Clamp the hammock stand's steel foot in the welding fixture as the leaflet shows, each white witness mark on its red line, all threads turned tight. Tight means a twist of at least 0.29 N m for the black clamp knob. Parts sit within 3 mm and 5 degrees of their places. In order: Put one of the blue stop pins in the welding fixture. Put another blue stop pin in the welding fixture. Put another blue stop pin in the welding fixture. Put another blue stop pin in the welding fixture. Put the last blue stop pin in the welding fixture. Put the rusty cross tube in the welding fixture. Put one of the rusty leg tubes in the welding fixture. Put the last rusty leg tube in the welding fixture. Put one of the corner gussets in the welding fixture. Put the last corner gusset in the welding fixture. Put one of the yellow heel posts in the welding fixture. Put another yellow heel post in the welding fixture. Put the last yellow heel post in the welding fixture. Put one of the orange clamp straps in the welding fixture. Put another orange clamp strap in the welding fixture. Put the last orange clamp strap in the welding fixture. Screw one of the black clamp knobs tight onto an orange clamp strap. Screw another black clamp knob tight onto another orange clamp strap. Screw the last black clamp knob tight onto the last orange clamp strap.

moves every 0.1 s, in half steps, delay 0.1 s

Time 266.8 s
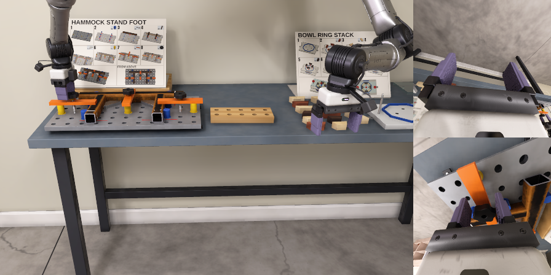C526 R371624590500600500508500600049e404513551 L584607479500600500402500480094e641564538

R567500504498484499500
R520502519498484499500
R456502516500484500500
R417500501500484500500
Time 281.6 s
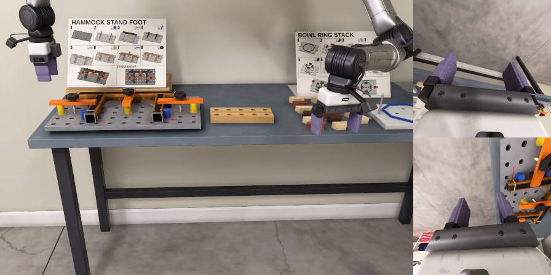C526 R378590537500600500494500600055e410469528 L584607479500600500402500480094e641564538

hold
hold
R500500500
hold
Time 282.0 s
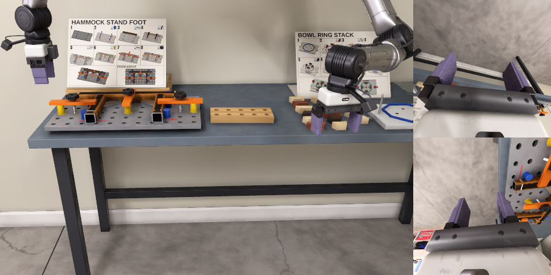C526 R378590533500600500492500600055e411469526 L584607479500600500402500480094e641564538

hold
hold
hold
hold
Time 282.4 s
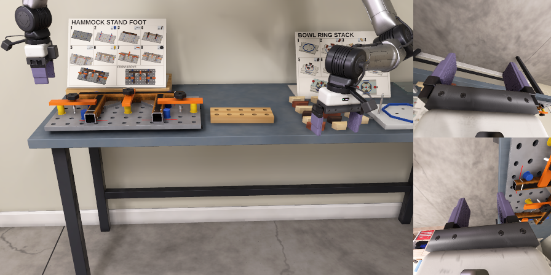C526 R379590533500600500492500600055e411469526 L584607479500600500402500480094e641564538

hold
hold
hold
hold
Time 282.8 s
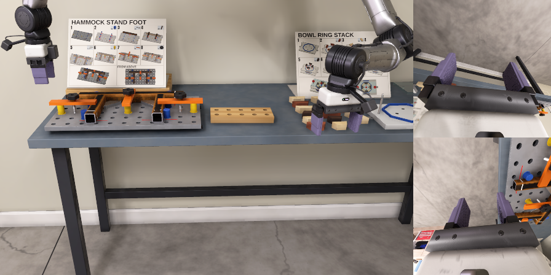C526 R379590533500600500492500600055e411469526 L584607479500600500402500480094e641564538

done
